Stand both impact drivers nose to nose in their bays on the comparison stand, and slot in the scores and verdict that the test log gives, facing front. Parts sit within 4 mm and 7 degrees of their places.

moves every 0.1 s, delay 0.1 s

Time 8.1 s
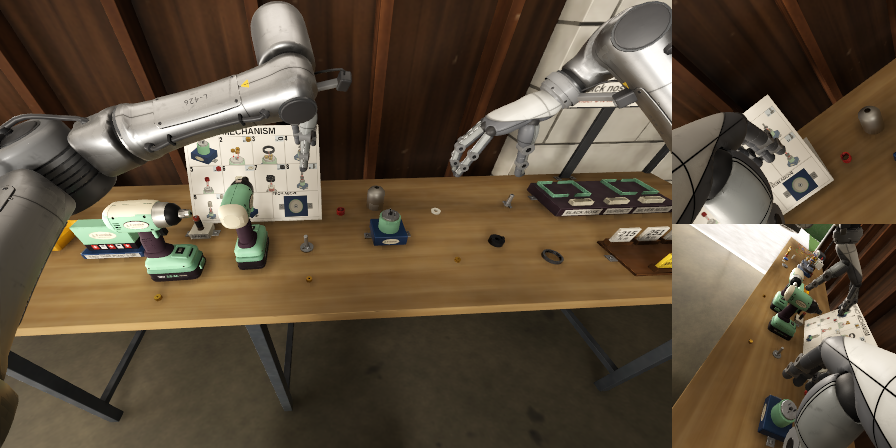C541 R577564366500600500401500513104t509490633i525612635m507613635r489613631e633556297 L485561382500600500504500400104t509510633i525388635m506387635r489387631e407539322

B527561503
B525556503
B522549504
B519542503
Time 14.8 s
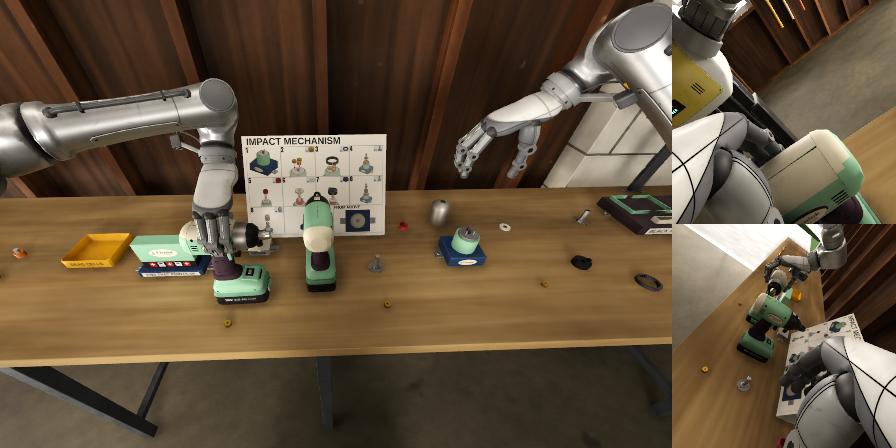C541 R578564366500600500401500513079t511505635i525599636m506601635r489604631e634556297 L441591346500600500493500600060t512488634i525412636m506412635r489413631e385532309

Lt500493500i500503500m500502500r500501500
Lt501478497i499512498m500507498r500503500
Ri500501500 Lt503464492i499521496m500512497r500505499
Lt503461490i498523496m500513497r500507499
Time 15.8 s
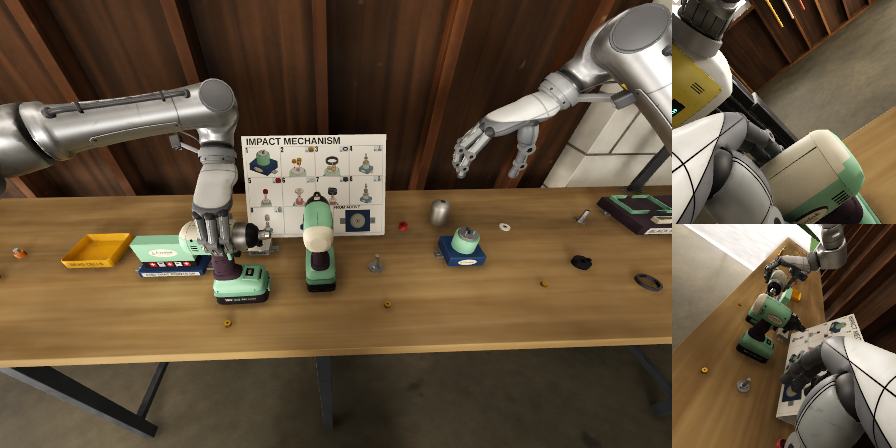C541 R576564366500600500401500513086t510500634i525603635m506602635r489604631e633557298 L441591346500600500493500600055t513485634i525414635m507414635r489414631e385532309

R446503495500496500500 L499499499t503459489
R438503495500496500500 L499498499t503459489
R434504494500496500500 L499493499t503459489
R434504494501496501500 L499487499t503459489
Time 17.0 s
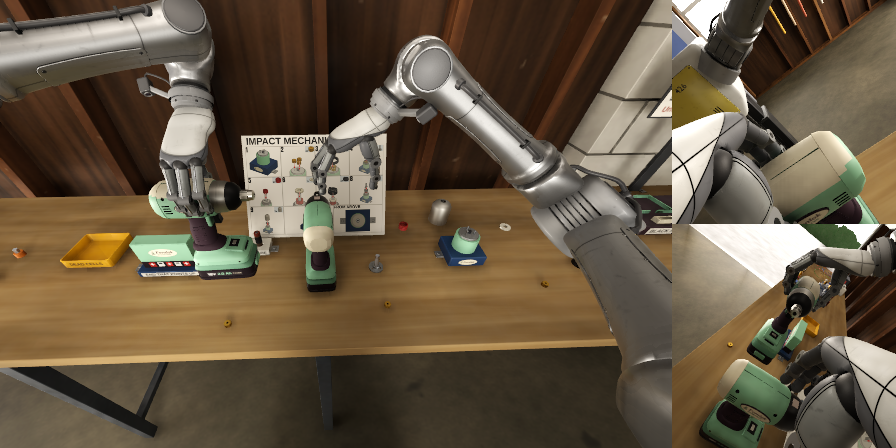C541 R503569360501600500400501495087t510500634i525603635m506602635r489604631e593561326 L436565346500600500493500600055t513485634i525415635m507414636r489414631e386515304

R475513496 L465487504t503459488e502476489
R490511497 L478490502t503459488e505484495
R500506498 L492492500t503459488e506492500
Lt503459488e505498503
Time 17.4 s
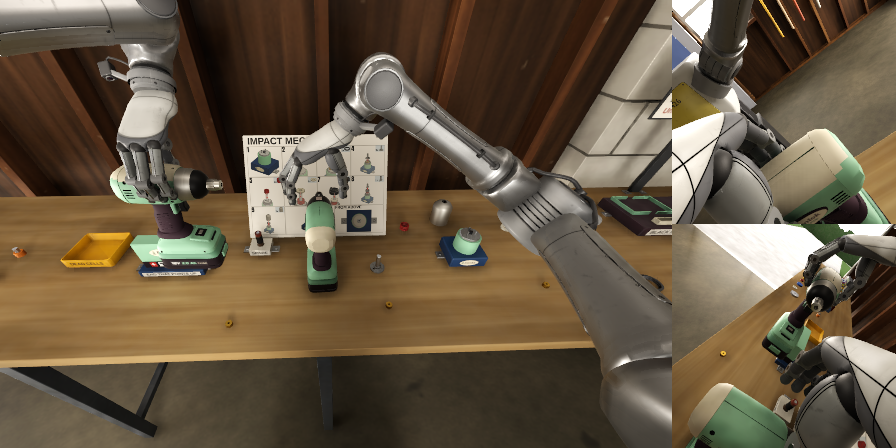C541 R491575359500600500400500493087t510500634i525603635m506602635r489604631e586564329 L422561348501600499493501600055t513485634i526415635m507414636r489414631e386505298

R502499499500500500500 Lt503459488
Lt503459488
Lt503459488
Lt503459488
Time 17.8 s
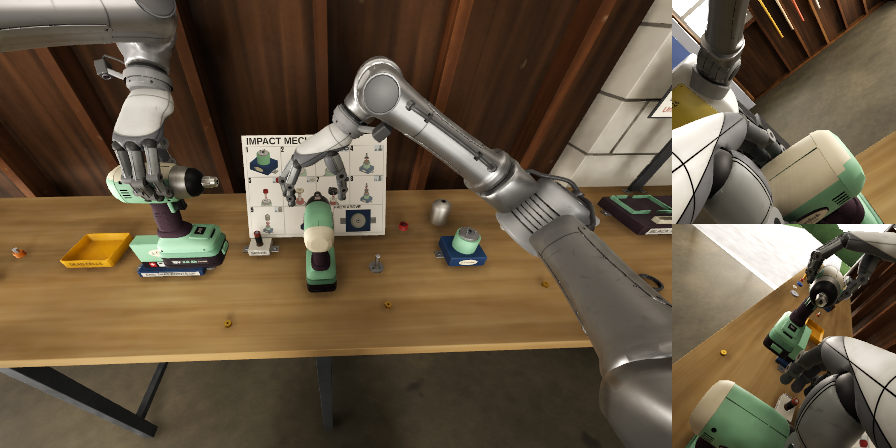C541 R490575359500600500400500493087t510500634i525603635m506602635r489604631e584564329 L421561349500600500493500600055t513485634i526415635m507414636r489414631e386504298

Lt503459488
R504499497 L504494497t503459488
R504499497 L505493497t503459488
L504493497t503459488
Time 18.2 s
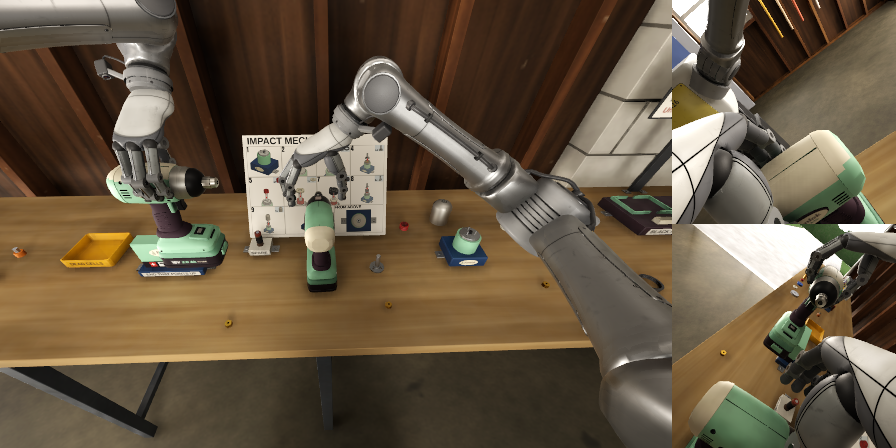C541 R490575359500600500400500493087t510500634i525603635m506602635r489604631e585564329 L421561349500600500493500600055t513485634i526415635m507414636r489414631e386504298

R502498498 Lt503459488
Lt503459488
Lt503459488
R502499498i500499500m500499500r500498500 Lt503459488
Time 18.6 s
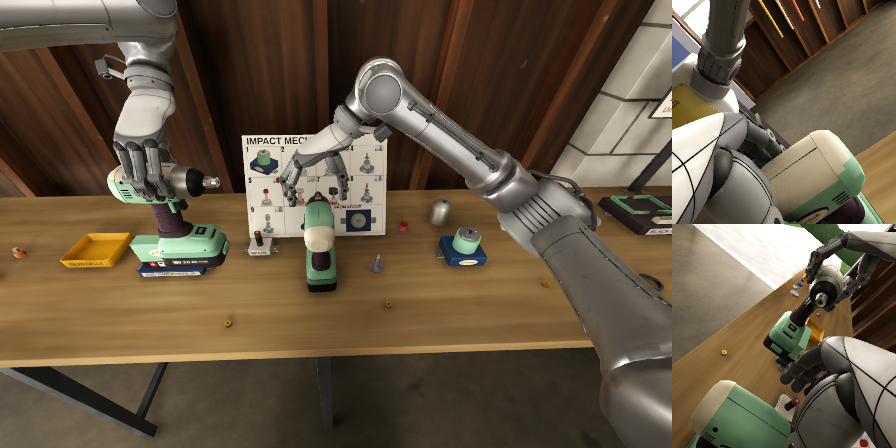C541 R491575359500600500400500493087t510500634i525603635m506602635r489604631e585564328 L422561348500600500493500600055t513485634i526415635m507414636r489414631e386504298

R502503498t501504500i500495500m500495500r500495500 Lt503459488m499514496
R502508498r500495500 Lt503459488
R502516498t501504500i500495500m500495500r500495500 Lt503459488
R502523498500500501500t501504500i500495500m500495500r500495500 Lt503459488
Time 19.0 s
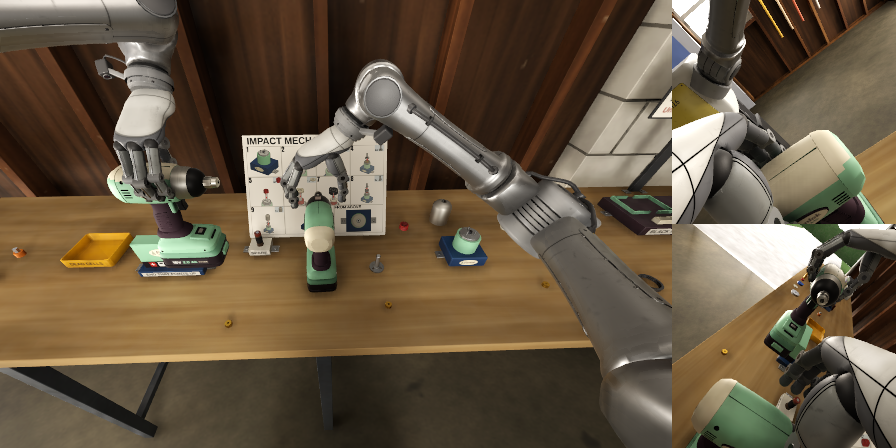C541 R491577359500600500400500493079t511503634i525599635m506598635r489599631e586565328 L422561348500600500493500600055t513485634i526415635m507414636r489414631e386504298

R502526497t501504500i500495500m500495500r500495500 Lt503459488
R502525498t501504500i500495500m500495500r500495500 Lt503459488r501506499
R502518498t501504500i500495500m500495500r500495500 Lt503459488
R502511498t501504500i500495500m500495500r500495500 Lt503459488i497523495
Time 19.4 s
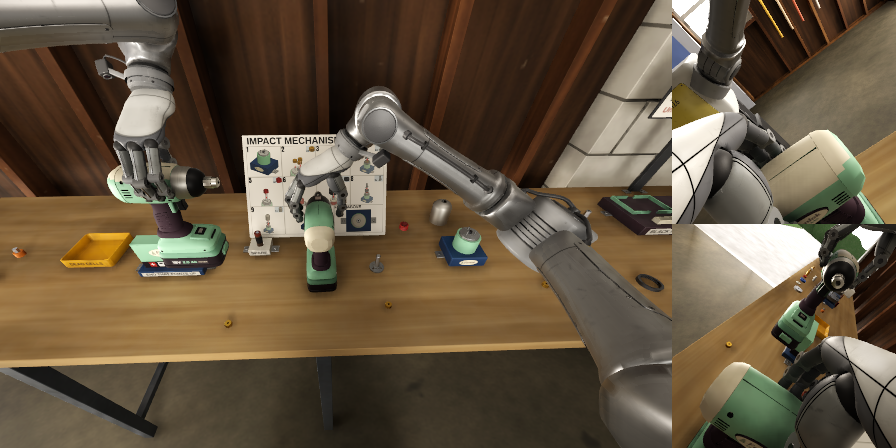C541 R491587359500600500400500493068t512508634i525592635m506592635r489593631e587572326 L422561348500600500493500600055t513485634i526415635m507414636r489414631e386504298

R501504498t501504500i500495500m500495500r500495500 Lt503459488
Rt501504500i500499500m501500500r500495500 Lt503459488
R502499498t501504500i500501500m500501500r500495500 Lt503459488
Rt501504500r499500500 Lt503459488
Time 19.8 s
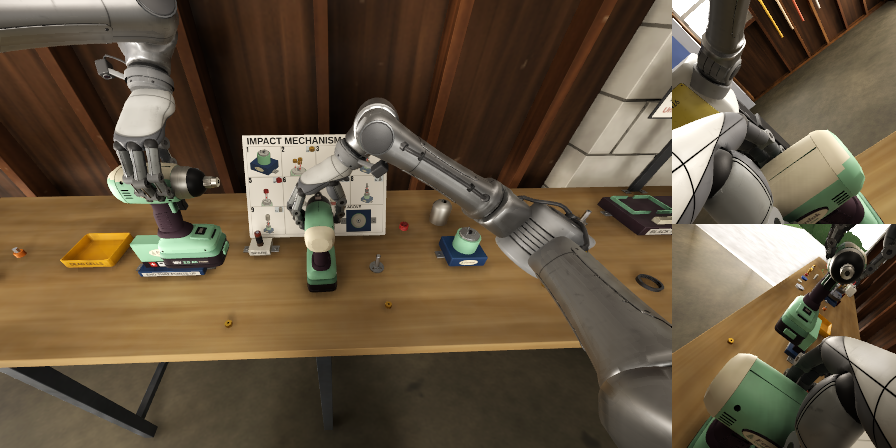C541 R491591359500600500400500492059t512513634i525588635m506588635r489587631e587574326 L422561348500600500493500600055t513485634i524414635m506414636r489414631e386504298

Rt501504500 Lt503459488
Rt500505500i500496500m500498500r500499500 Lt503459488
Rt501520497i499488499m500493499r500497500 Lt503459488
Rt503534492i499480497m500489498r500495499 Lt503459488
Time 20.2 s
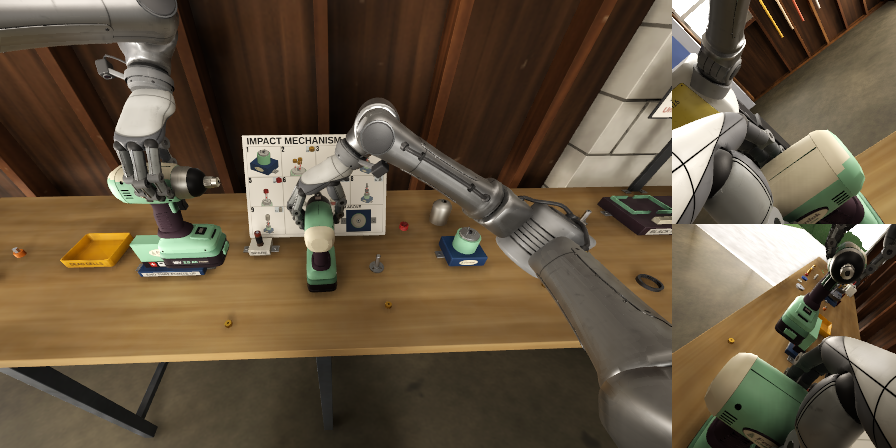C541 R491591359500600500400500492057t513516634i525589635m506589635r488588631e587574326 L422561348500600500493500600055t513485634i524414635m506414636r489414631e386504298

Rt503538489i499478496m500488497r500494499 Lt503459488
Rt504540488i499476495m500486497r500494499 Lt503459488
Rt504539488 Lt503459488
Rt504539488 Lt503459488
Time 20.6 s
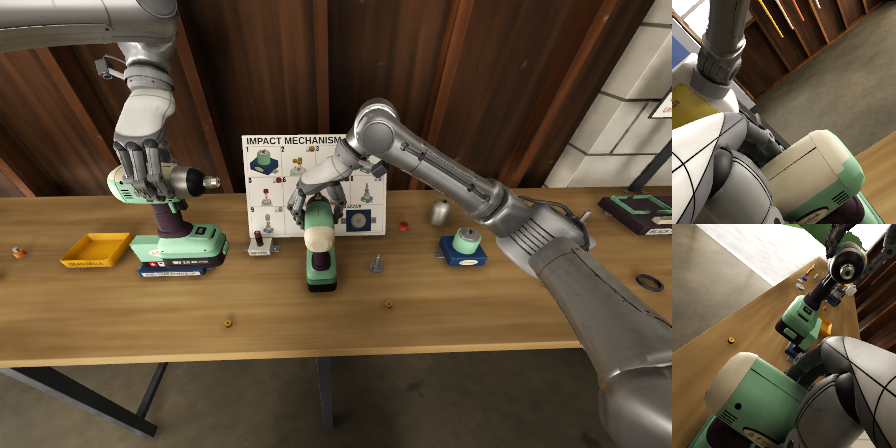C541 R491591359500600500400500492053t513518634i525587635m507587635r488587631e587574325 L422561348500600500493500600055t513485634i524414635m506414636r489414631e386504298

Rt504539488 Lt503459488
Rt504539488 Lt503459488
R502495498t504539488 Lt503459488
R502491498t504539488 Lt503459488
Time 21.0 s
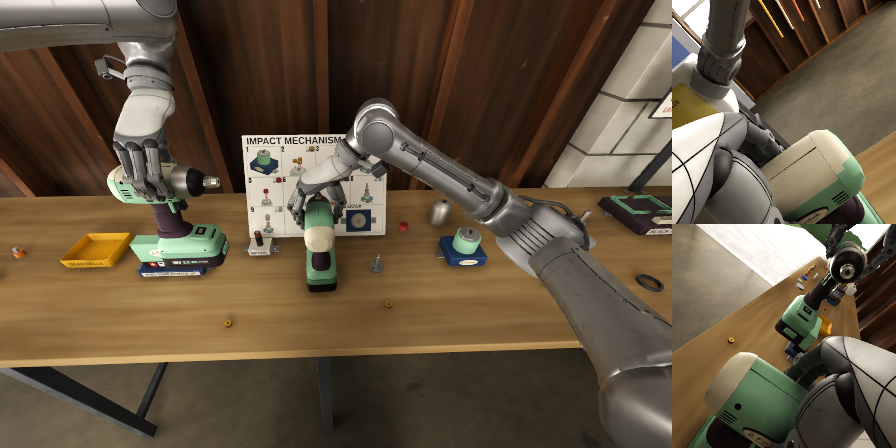C541 R491591359500600500400500493053t513518634i525587635m507587635r488587631e587574325 L422561348500600500493500600055t513485634i524414635m506414636r489414631e386504297

R501481498t504539488 Lt502459488
R501469497t504540488 Lt502459488
R501454497t504540488 Lt502459488
R503442496t504540488 Lt502459488
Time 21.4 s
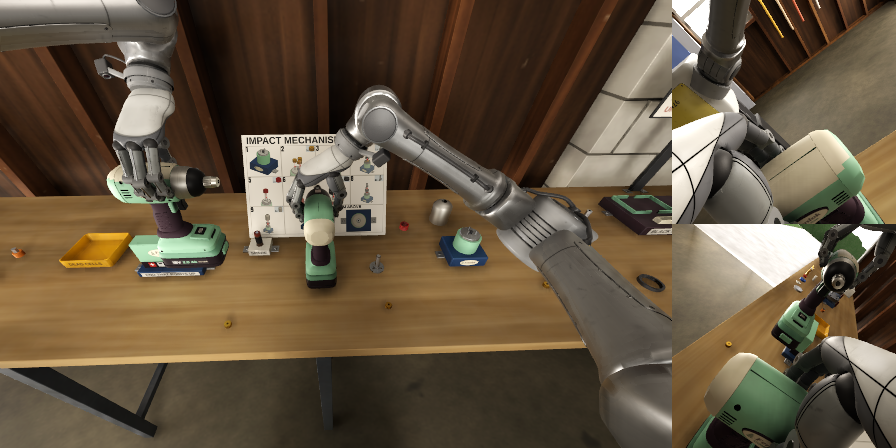C541 R491584358500600499400500493053t513518634i525586635m507587635r488587631e587571326 L422561348500600500493500600055t513485634i524414635m506414636r489414631e386504297

R511442498501503500500t504540487 Lt502459488
R522452498501507500500t504540487 Lt502459488
R540470499500512500500t504540488 Lt502459488
R553481499500516501500t504540488 Lt502459488
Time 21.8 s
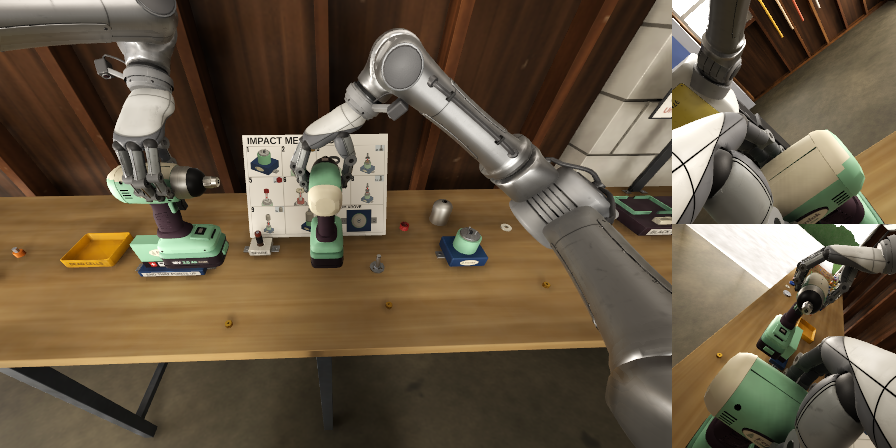C541 R497565359500600500400500499053t513518634i525586635m507587635r489587631e589559328 L422561348500600500493500600055t513485634i524414635m506414636r489414631e386504297

R561489500500519500500t504540488 Lt502459488
R562490500500520500500t504540487 Lt502459488
R562490499500521500500t504540487 Lt502459488
R561491499500520500500t504540488 Lt502459488i499523495
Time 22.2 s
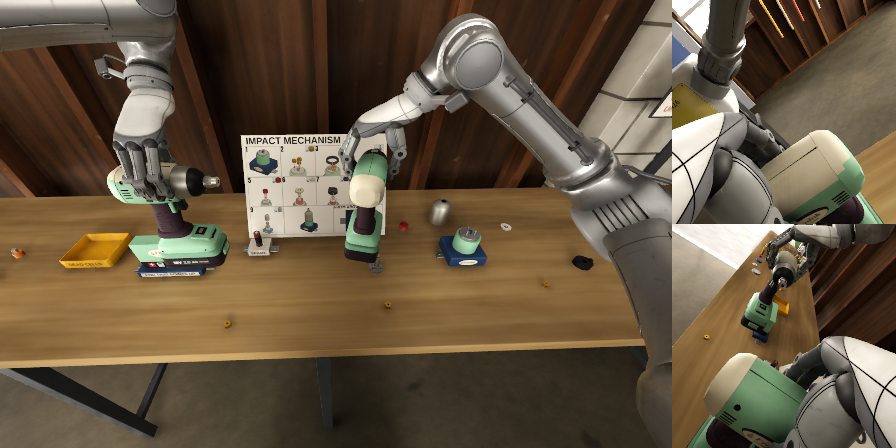C541 R520562359499600500403499526053t513518634i525586635m507587635r489587631e607558319 L422560348500600500493500600055t513485634i524414635m506414636r489414631e385504297

R559491499500519499500t504540487 Lt502459488
R555491500500518499500t504540487 Lt502459488r500506500
R544491499500515499500t504540488 Lt502459488
R529492499501510500500t504540488 Lt502459489
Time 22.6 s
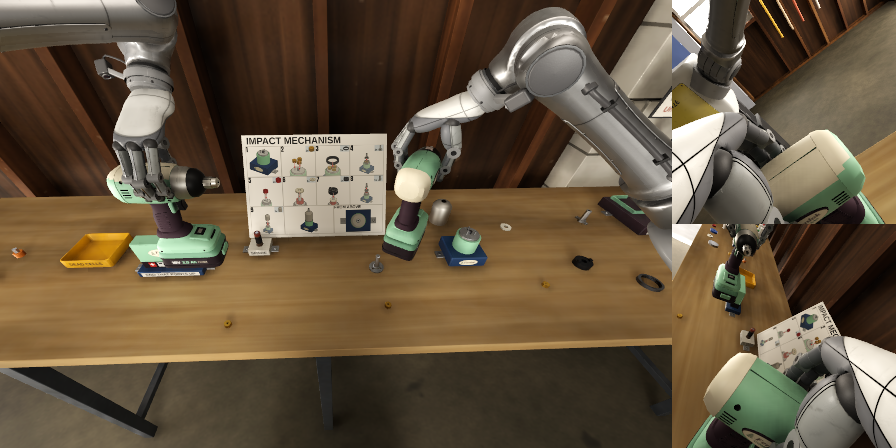C541 R543561361499600500414500551053t513518634i525586635m507587635r488587631e625557306 L422560348500600500493500600055t513485634i525415635m507414636r489414631e385504297

R514494498t504540487 Lt502459489
Rt504540487 Lt502459488
R499495498500500499500t504540487 Lt502459488
R499494498t504540487 Lt502459488
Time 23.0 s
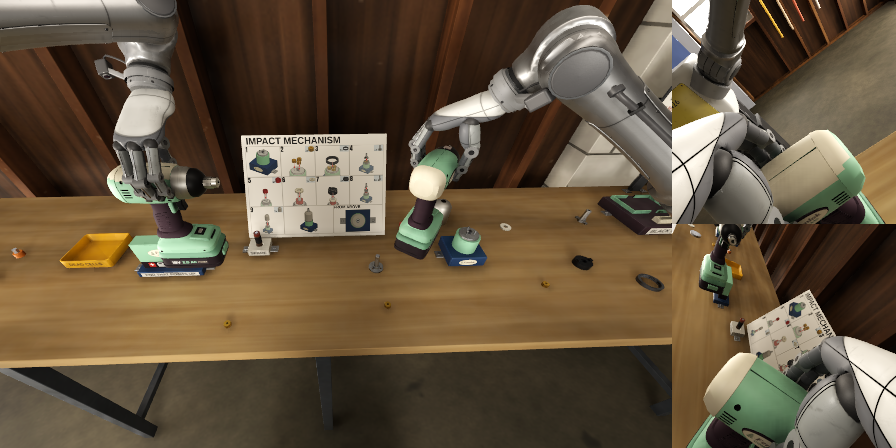C541 R549561361499600500417499556053t513518634i525586635m507587635r489587631e630556301 L422560348500600500493500600055t513485634i525415635m507414636r489414632e385504297

R500494497t504540488i498477496 Lt502459488
Rt504540488 Lt502459489
Rt504540487 Lt502459489
Rt504540487 Lt502459488
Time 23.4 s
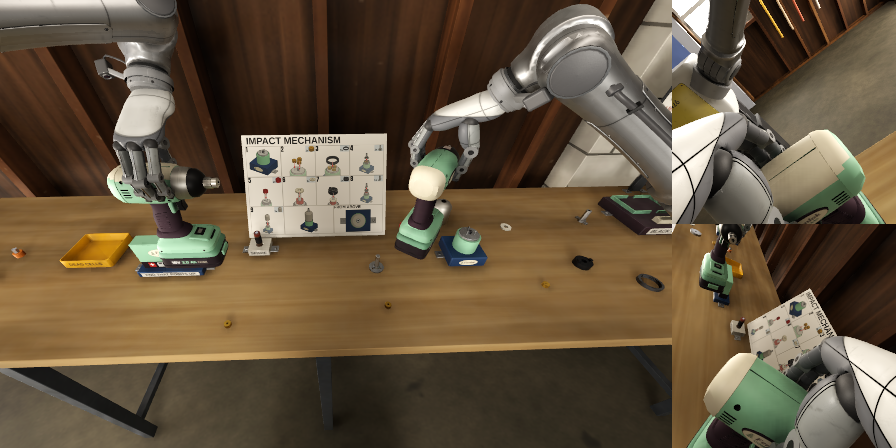C541 R549561361500600500417500556053t513518634i525586635m507587635r488587631e630556301 L422561348500600500493500600055t513486634i525415635m507414636r489414632e385504297

R499494496t504540487 Lt502459488
Rt504540487 Lt502459488
Rt504540487 Lt502459489
Rt504540487 Lt502459489
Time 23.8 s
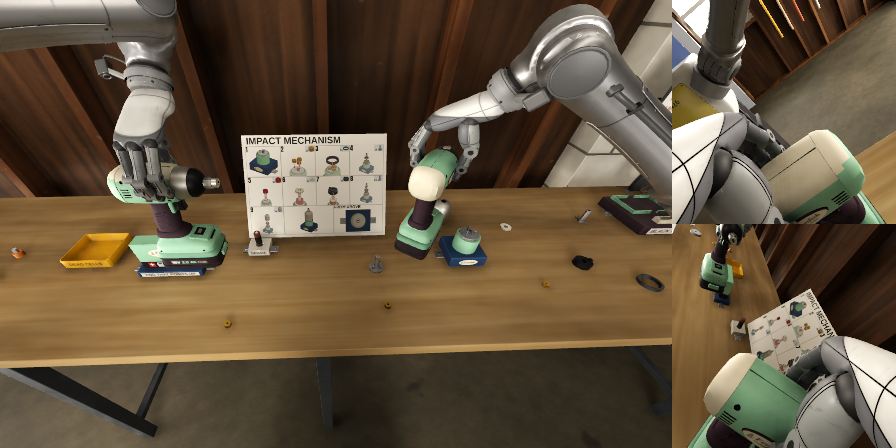C541 R549561360500600500417500556053t513518634i525586635m507587635r488587631e630556301 L422561348500600500493500600055t513485634i525415635m507414636r489414632e385504297

R500494497t504540487 Lt502459489
Rt504540487 Lt502459488
Rt504540487 Lt502459488 B500497500
Rt504540487 Lt502459489 B500493500
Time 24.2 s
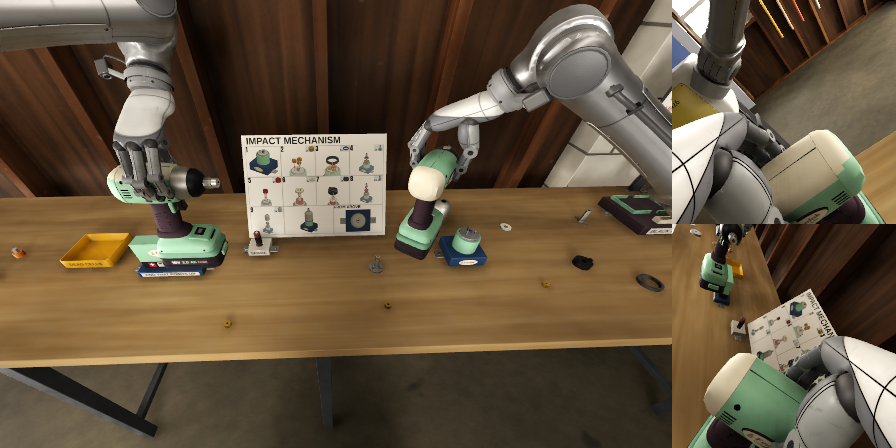C541 R549561360500600500417500556053t513518634i525586636m507587635r488587631e630556301 L422561348500600500493500600055t513485634i525415635m507414636r489414632e385504297

Rt504540487 Lt502459489i498523496 B500488500
Rt504540488 Lt502459489 B501484500
Rt504540488 Lt502459488r500507499 B501479500
Rt504540487 Lt502459488i498523495 B501475500
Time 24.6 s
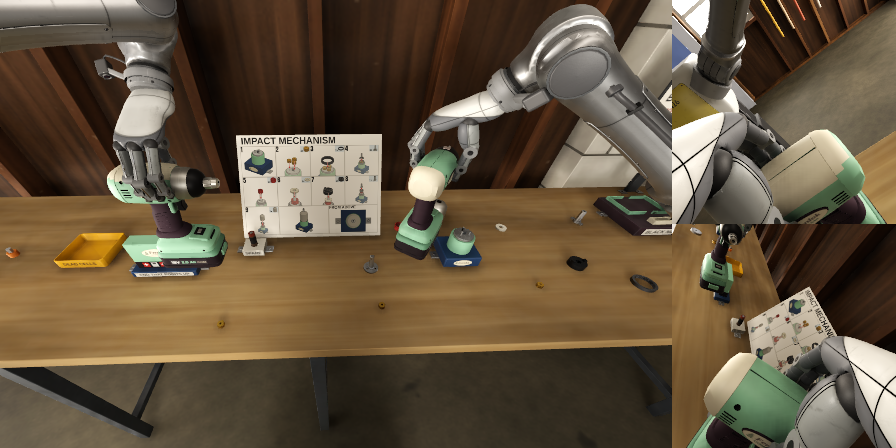C541 R549560361500600500417500556053t513518634i525586636m507587635r488587631e629556302 L422561348500600500493500600055t513485634i525415636m507414636r489414632e385504297

Rt504540487 Lt502459488 B500472500
Rt504540487 Lt502459488 B501468500
Rt504540487 Lt502459488 B501464500
R501494497t504540487 Lt502459488 B501460500
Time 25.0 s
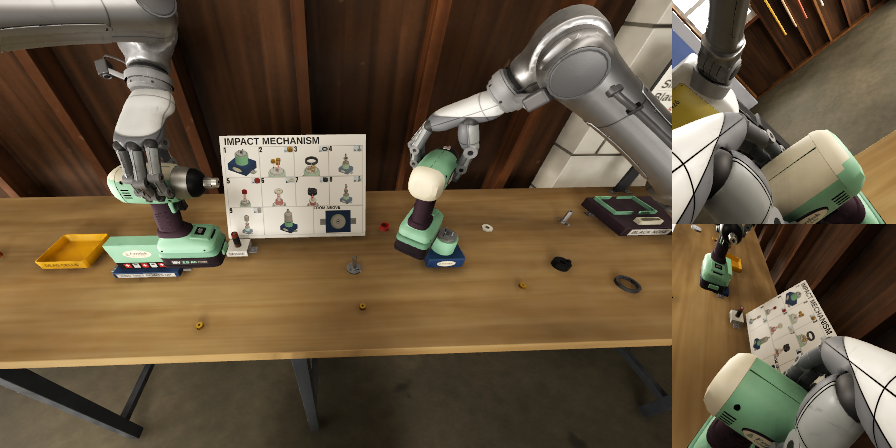C541 R549561360500600500417500556053t513518634i525586636m507587635r488587631e628556301 L422561348500600500493500600055t513486634i525415636m507414636r489414632e384504297

Rt504540487 Lt502459488 B501457500
Rt504540487 Lt502459488 B502453500
Rt504540487 Lt502459488 B502449500
Rt504540487 Lt502459488 B501446500
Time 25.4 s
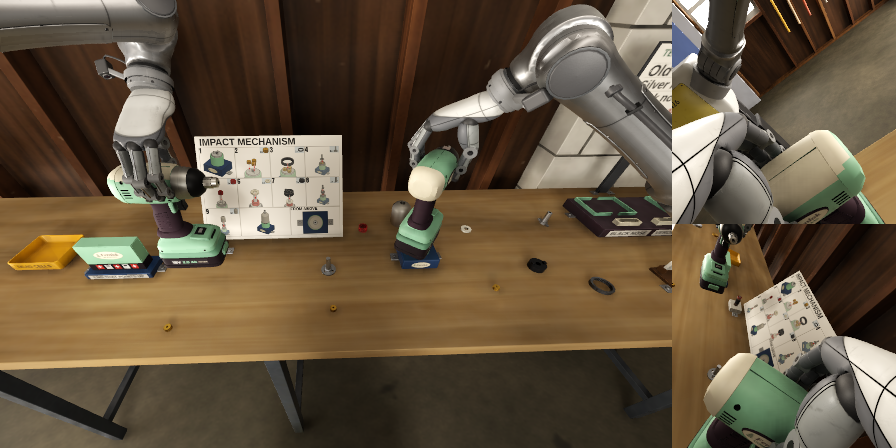C541 R549561361500600500417500556053t513518634i525586636m507587635r488587631e627556301 L422561348500600500493500600055t513486634i525415636m507414636r489414632e383504297

Rt504540487 Lt502459488 B501443500
Rt504540487 Lt502459488 B502441500
Rt504540487 Lt502459488 B502438500
Rt504540487 Lt502459488 B502435500
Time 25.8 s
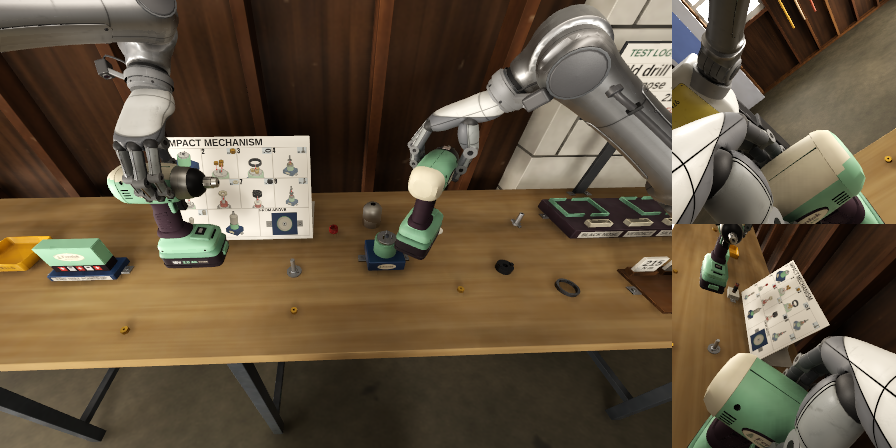C541 R549561361500600500417500556053t513518634i525586636m507587635r488587631e627556301 L422560348500600500493500600055t513486634i525415636m507414636r489414632e382504297

Rt504540487 Lt502459488 B502433500
Rt504540487 Lt501459488 B502431500
Rt504540487 Lt501459488 B502429500
Rt504540487 Lt501459488 B502427500
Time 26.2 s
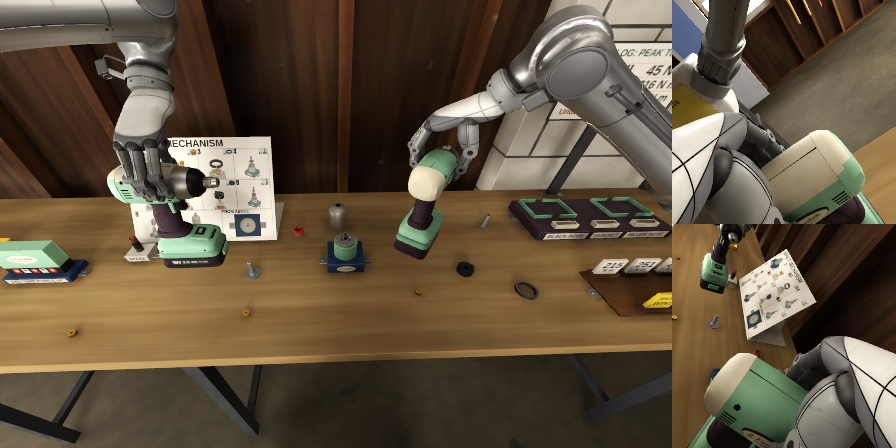C541 R549561361500600500417500556053t513518634i525586636m507587635r488587631e626556301 L422561348500600500493500600055t513486634i525415636m507414636r489414632e382504297

Rt504540487 Lt501459488 B502425500
Rt504540487 Lt501459488 B502424500
Rt504540487 Lt501459488 B502424500
Rt504540487 Lt501459488 B502423500
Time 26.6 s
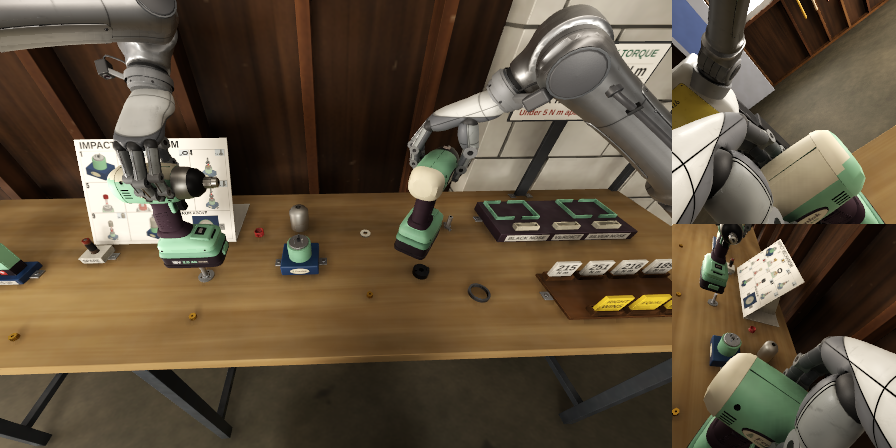C541 R549561361500600500417500556053t513518634i525586636m507587635r488587631e626556301 L422561348500600500493500600055t513486634i525415636m506414636r489415632e381504297

Rt504540487 Lt501459488 B502421500
Rt504540487 Lt501459488 B502421500
Rt504540487 Lt501459488 B502421500
Rt504540487 Lt501459488 B502422500
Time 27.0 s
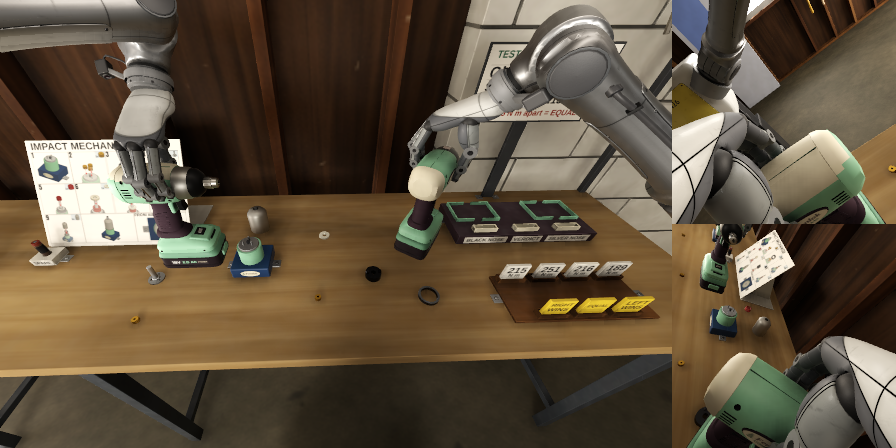C541 R549561360500600500417500556053t513518634i525586636m507587635r488587631e626556301 L422561348500600500493500600055t513486634i525415636m506414636r489415632e381504297

Rt504540487 Lt501459488 B502422500
Rt504540487 Lt501459488 B502423499
Rt504540487 Lt501459488 B503423500
Rt504540487i498476495 Lt501459488 B503424500
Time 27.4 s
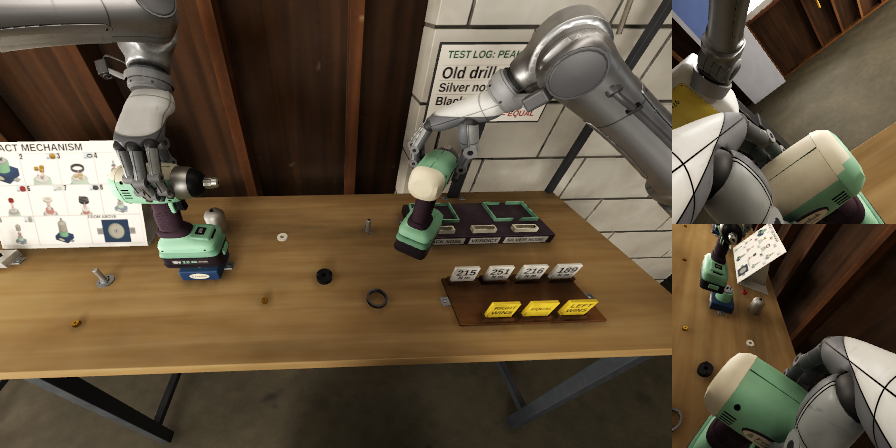C541 R549561361500600500417500556053t513518634i525586636m507587635r488587631e626556301 L422561348500600500493500600055t513486634i525415636m506414636r489415632e381504297

Rt504540487r501494500 Lt501459488 B502425500
Rt504540487 Lt501459488 B501427500
Rt505540487 Lt501459488 B502429500
Rt505540487 Lt501459488 B502431500
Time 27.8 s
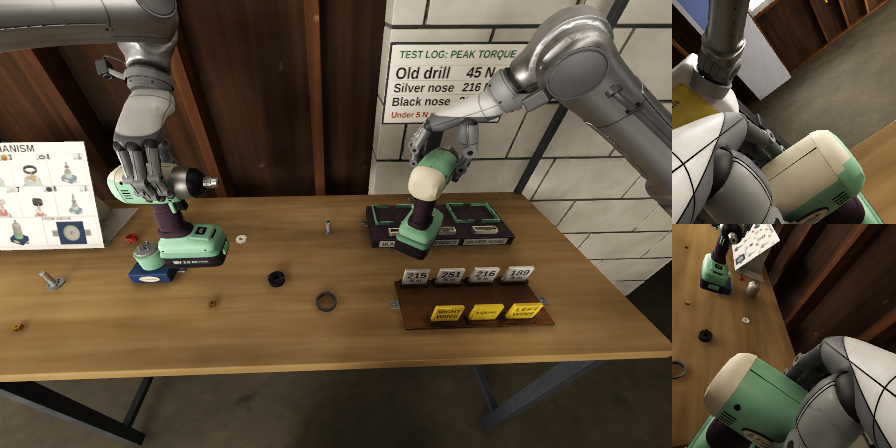C541 R548561360500600500417500556053t513518634i525586635m507587635r489587632e626556301 L422561348500600500493500600055t513486634i525415636m506414636r489415632e381504297

Rt505540487 Lt501459488 B502433500
Rt505540487 Lt501459488 B502436500
Rt505540487 Lt501459488 B502438500
Rt505540487 Lt501459488 B502441500
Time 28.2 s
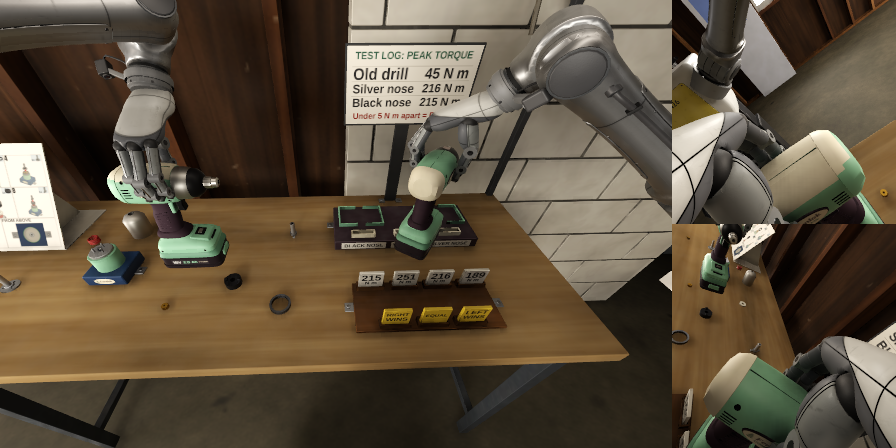C541 R548561361500600500417500556053t513518634i525586635m507587635r489587632e626556301 L422560348500600500493500600055t513486634i525415636m506414636r489415632e382504297

Rt505540487r500493499 Lt501459488 B502443500
Rt505540487 Lt501459488 B501447500
Rt505540487 Lt501459488 B501450500
Rt505540487 Lt501459488 B501453500
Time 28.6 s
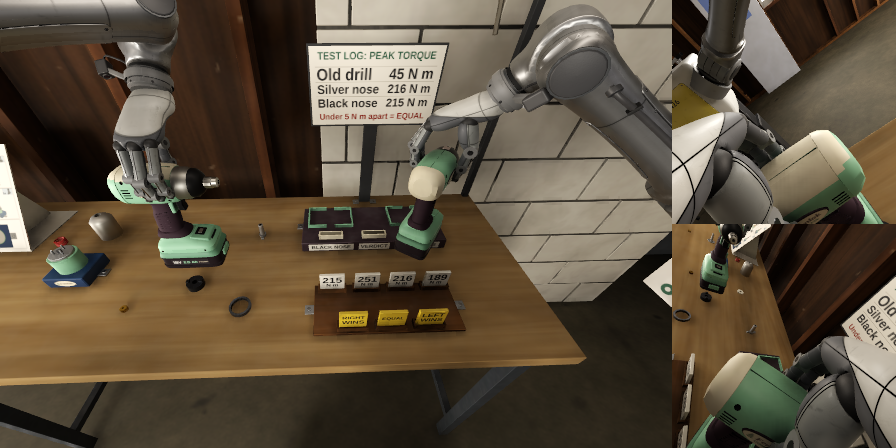C541 R548561360500600500417500556053t513518634i525586635m507587635r489587632e627556301 L422560348500600500493500600055t513486634i525415636m506414636r489415632e382504297

Rt505540487 Lt501459488 B502456500
Rt505540487 Lt501459488 B501460500
Rt505540487 Lt501459488 B501465500
Rt505540487 Lt501459488 B501468500
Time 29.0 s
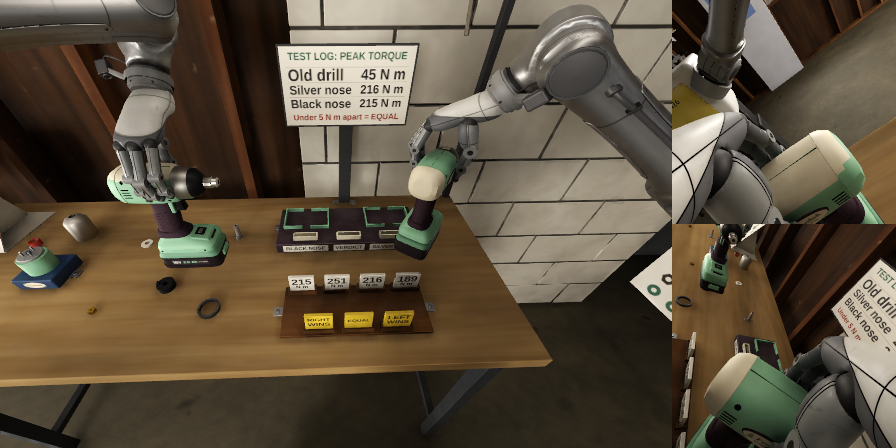C541 R548561361500600500417500556053t513518634i525586635m507587635r489587632e627556301 L422560348500600500493500600055t513486634i525415636m506414636r489415632e383504297

Rt505540487 L498494496t501459488 B501472500
Rt505540487 Lt501459488 B500476500
Rt505540487 Lt501459488r501507499 B500480500
Rt505540487 Lt501459488 B500484500
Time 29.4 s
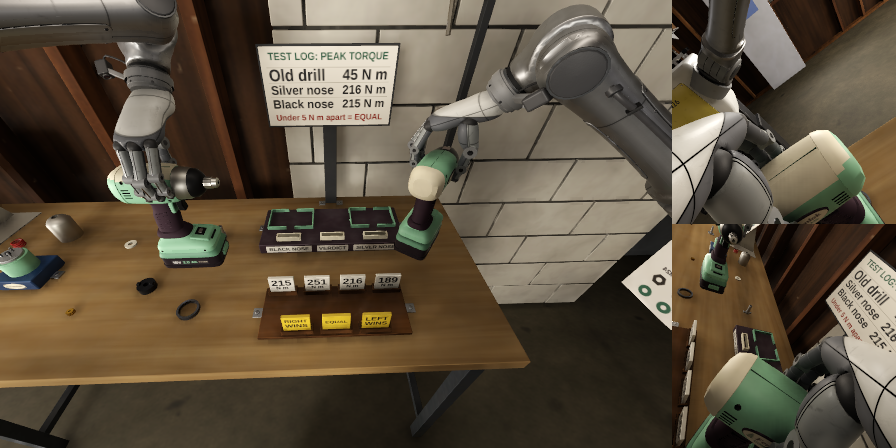C541 R548561360500600500417500556053t513518634i525586635m507587635r489587632e628556301 L422560348500600500493500600055t513486634i525415636m506414636r489415632e384504297

Rt505540487 Lt501459488 B501489500
Rt505540487 Lt501459488 B501493500
Rt505540487 Lt501459488
Rt505540487 Lt501459488
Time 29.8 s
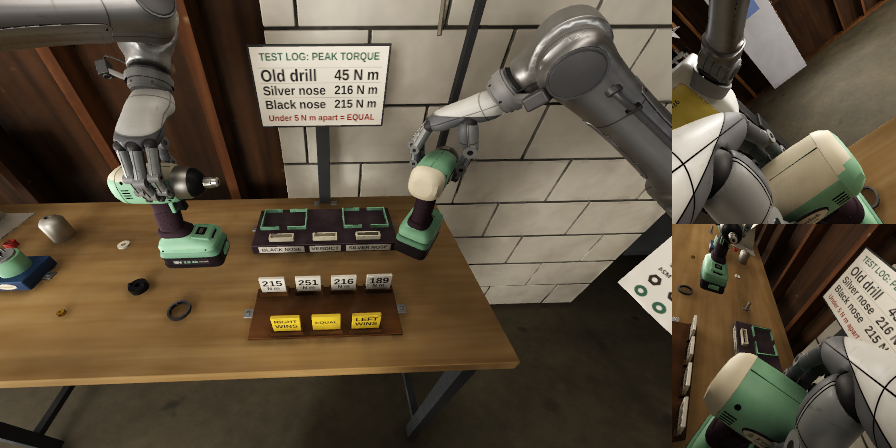C541 R548561361500600500417500556053t513518634i525586635m507587635r489587632e629556302 L422560348500600500493500600055t513486634i525415636m506414636r489415631e385504297

Rt505540487 Lt501459488
Rt505540487 Lt501459488
Rt505540487 Lt501459488
Rt505540487 Lt501459488
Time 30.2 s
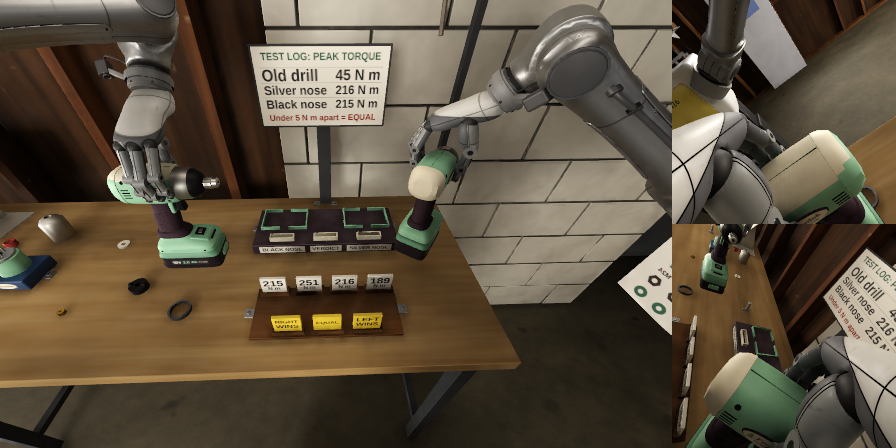C541 R549561360500600500417500556053t513518634i525586635m507587635r489587632e630556302 L422561348500600500493500600055t513486634i525415636m506414636r489415631e386504297

Rt505540487 Lt501459488
Rt505540487 Lt501459488
Rt505540487r499494499 Lt501459488
Rt505540487 Lt501459488
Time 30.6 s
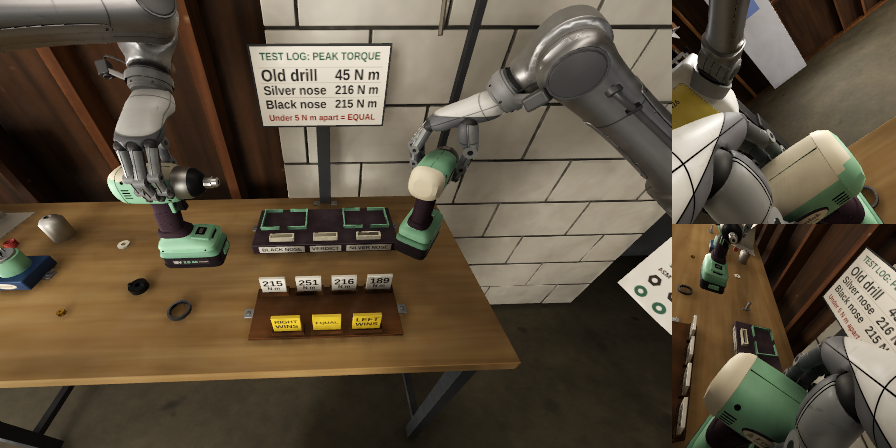C541 R549561361500600500417500556053t513518634i525586635m507587635r489587632e630556301 L422561348500600500493500600055t513486634i525415636m506414636r489415631e385504297

Rt506540487 Lt501459488
R500491497t506540487 L500492497t501459488
R500485497t506540487e497490504 L500485497t501459488e504492504
R500477497t506540487e497481504 L500476497t501459488e504483504
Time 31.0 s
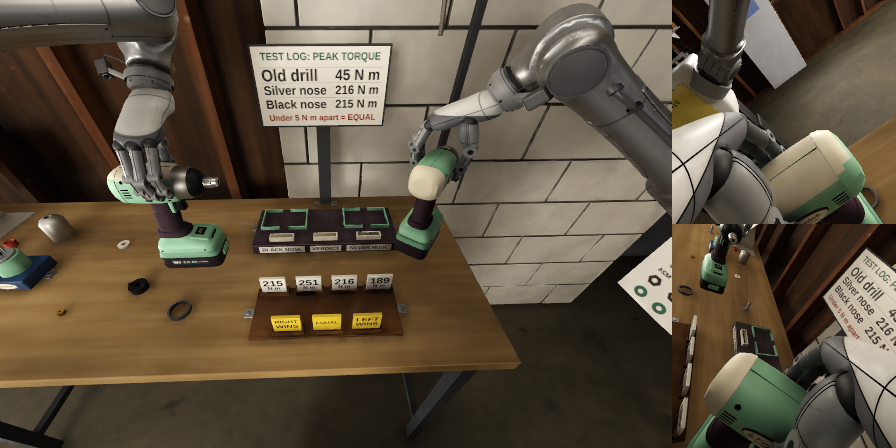C541 R548560360500600500417500556053t513518634i525586635m507587635r488587631e630556302 L422560348500600500493500600055t513486634i525415636m506414636r489415631e385504297

R500470497t505540487e497475504 L501470496t504459489r499506499e504477504
R500469496t505540487e496475504 L501470496t504459489e505478504
R500472496t505540487e496478504 L500473497t504459489e505480505
R500480497t505540487e497484503 L500480497t504459489e504485505
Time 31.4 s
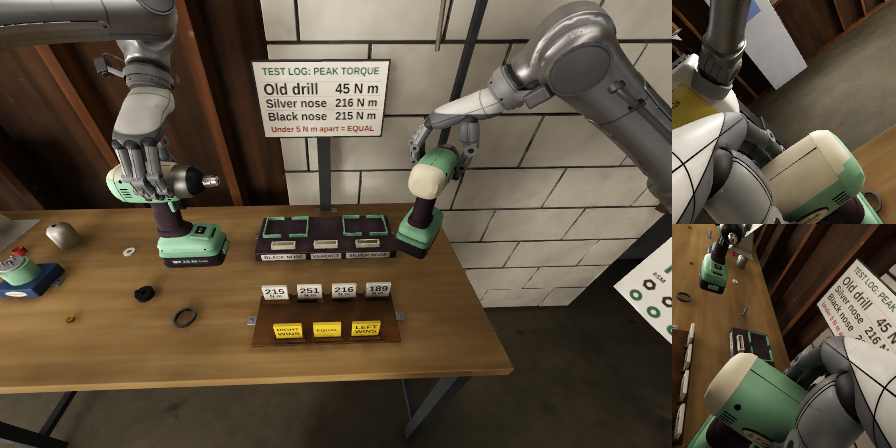C541 R548559360500600500417500556053t513518634i525586635m507587635r488587631e630556302 L422560348500600500493500600055t513486634i525415636m506414636r488415631e385505297

Rt505540487 Lt504459489e503494505
Rt505540487 Lt504459489
Rt505540487 L500494498t504459489
Rt505540487 Lt504459489r501506499
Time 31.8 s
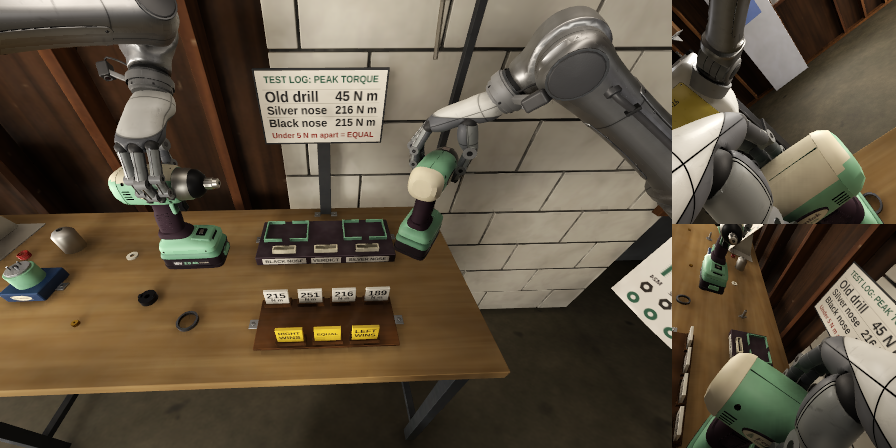C541 R548561360500600500417500556053t513518634i525586635m507587635r488587631e630556301 L422561348500600500493500600055t513486634i525415636m506414636r488415631e385505297

Rt505540487 Lt504459489
R498494497501501500500t505540487 L500493496500498500500t504459489
R491496500500503500500t505540487 L499494496500493500500t504459489
R479499505500506500500t505540487 L497495497500485500500t504459489
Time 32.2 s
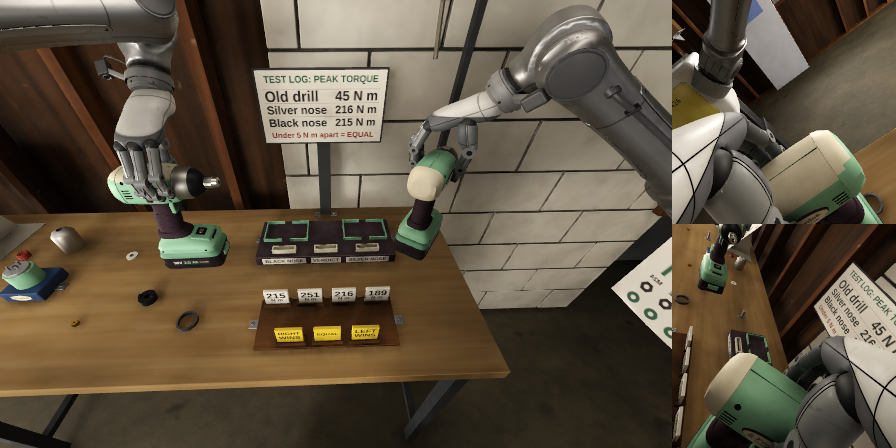C541 R548561361500600500418500557053t513518634i525586635m507587635r488587631e629556302 L422561348500600499491501600055t513486634i525415636m506414636r489414631e385505297

R463502511500511500500t505540487 L495497498501474500500t504459489e494500495
R450504515501515500500t505540487 L493497499501465500500t504459489e490499490
R442506517501517500500t505540487 L492497498501460499500t504459489e486499486
R440506517501518500500t505540487r501494499 L492496497500459499500t503459489e483499482
